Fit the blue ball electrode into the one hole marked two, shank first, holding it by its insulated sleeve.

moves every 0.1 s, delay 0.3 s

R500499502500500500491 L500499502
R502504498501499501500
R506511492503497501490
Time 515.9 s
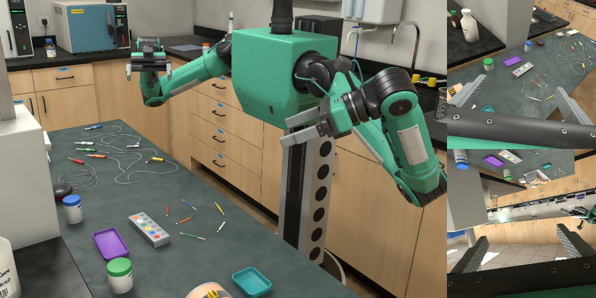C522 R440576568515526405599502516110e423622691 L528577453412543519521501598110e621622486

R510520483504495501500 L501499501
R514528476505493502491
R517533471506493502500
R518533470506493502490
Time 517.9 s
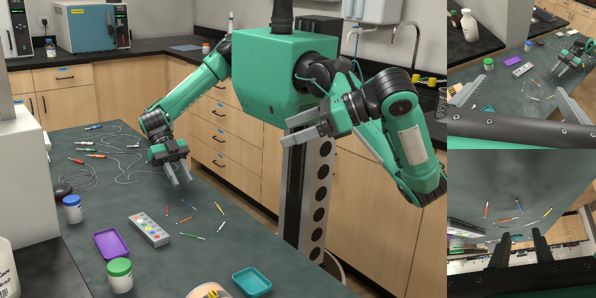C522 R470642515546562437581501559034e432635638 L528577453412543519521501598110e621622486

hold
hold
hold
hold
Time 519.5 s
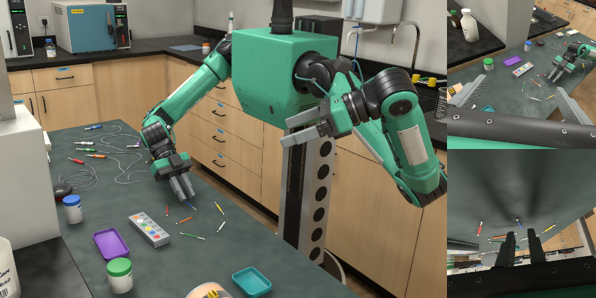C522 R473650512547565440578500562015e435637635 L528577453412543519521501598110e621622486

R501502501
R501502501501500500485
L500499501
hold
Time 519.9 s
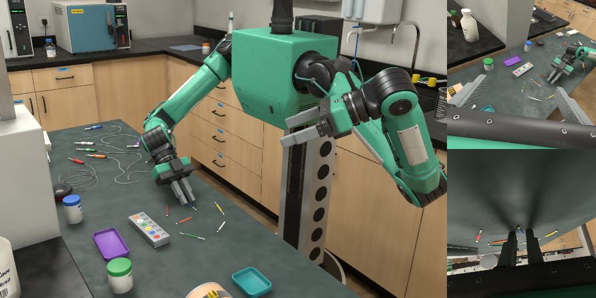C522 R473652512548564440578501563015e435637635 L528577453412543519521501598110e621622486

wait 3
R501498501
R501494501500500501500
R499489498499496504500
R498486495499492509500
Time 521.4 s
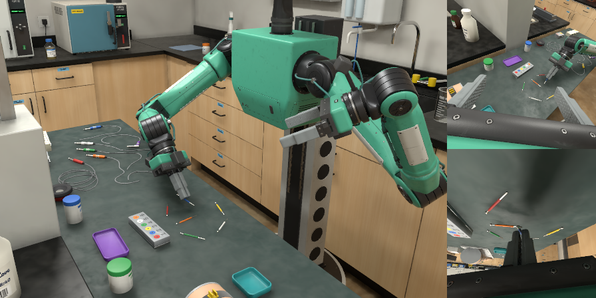C522 R471644506541576449555524580003e431622622 L528577453412543519521501598110e621622486

R495492491498487515500
R495492490498487514500
R495493490498487514500
R495494490498488514500
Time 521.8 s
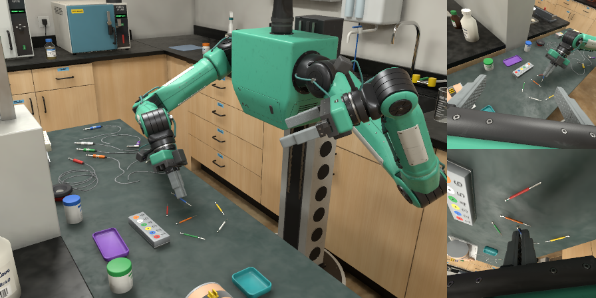C522 R469641501533582454532536588003e430614615 L528577453412543519521501598110e621622486

R495494490497488515500
R495494490497488514500
R494494490498488514500e506488486
R494494490498487515500
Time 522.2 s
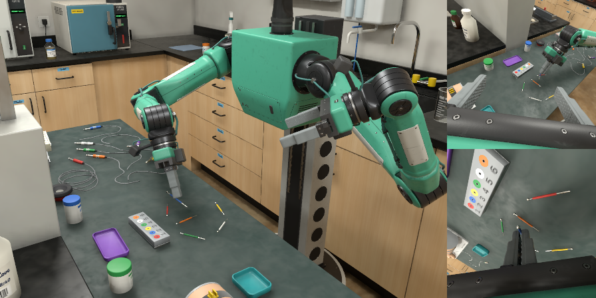C522 R467639496523587457505543590003e431606608 L528577453412543519521501598110e621622486

R495495489498487514500
R494495489498488514500
R494495489498488514500
R493495489498487515500
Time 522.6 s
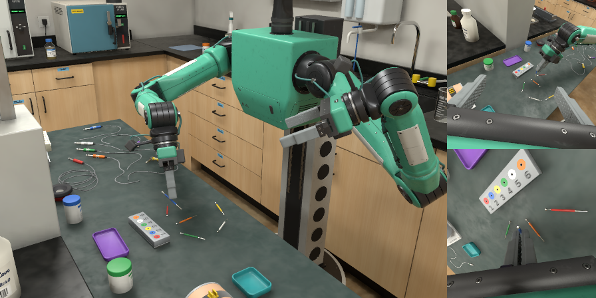C522 R464637491512590457478545587003e433600603 L528577453412543519521501598110e621622486

R493496489498487514500
R494496490497488514500
R494497490497488514500
R494497489498488514500
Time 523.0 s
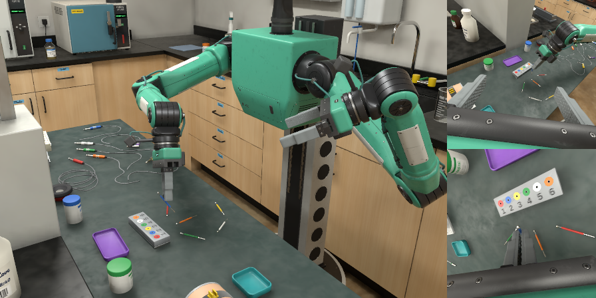C522 R461635485501590456452539579003e436594598 L528577453412543519521501598110e621622486

R493497488498488514500
R493498488498487515500
R493499489498487515500
R493500489498488514500
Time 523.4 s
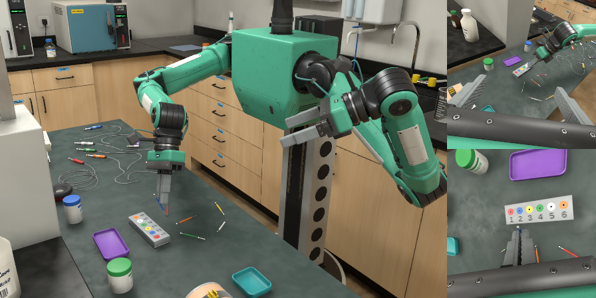C522 R458635479491587452432530567003e438590595 L528577453412543519521501598110e621622486

R493501490497488514500
R494502492497487514500
R497502496498489512500
R498501498499492510500
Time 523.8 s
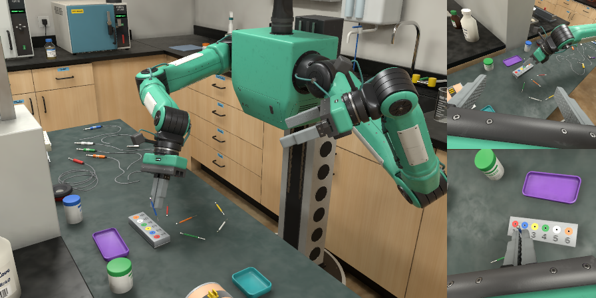C522 R455635474482583447415514551003e439587593 L528577453412543519521501598110e621622486

R499500500499495506500
hold
hold
hold
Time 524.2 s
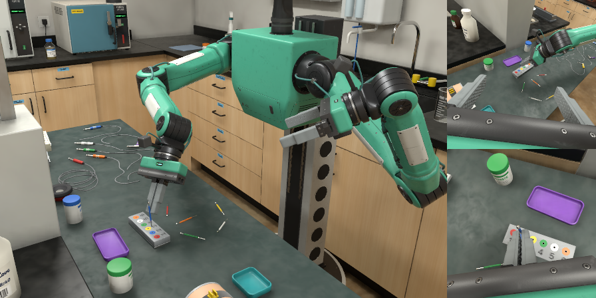C522 R454636471477578441407500537003e439586593 L528577453412543519521501598110e621622486

R502503501500500500500
R504507500
R503506500
R501503501
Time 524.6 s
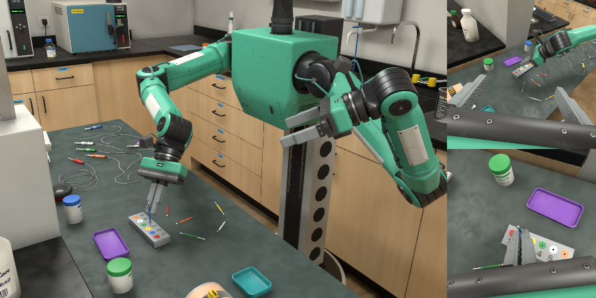C522 R454637471477577441407500537003e439587593 L528577453412543519521501598110e621622486

hold
hold
hold
R501499502501500501500
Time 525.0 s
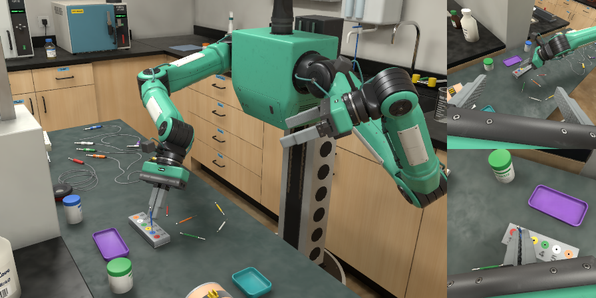C522 R454639471477577441407500537003e440588593 L528577453412543519521501598110e621622486

hold
R501500502500500500500
R500502502
R500502502
R500502501
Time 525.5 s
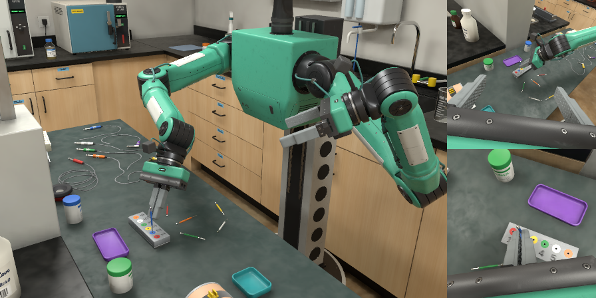C522 R455639471476578442407499537003e440588592 L528577453412543519521501598110e621622486

hold
hold
hold
R500501502
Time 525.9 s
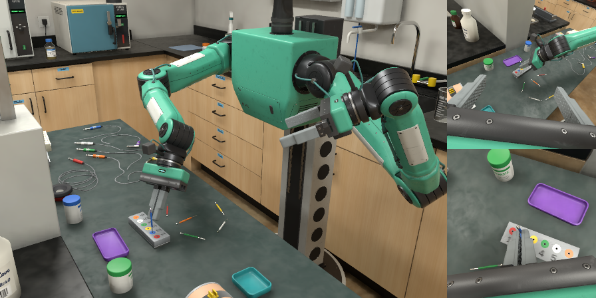C522 R454641471476578442407499537003e440588592 L528577453412543519521501598110e621622486

R500504502
R500506502
R501505502
R501504501
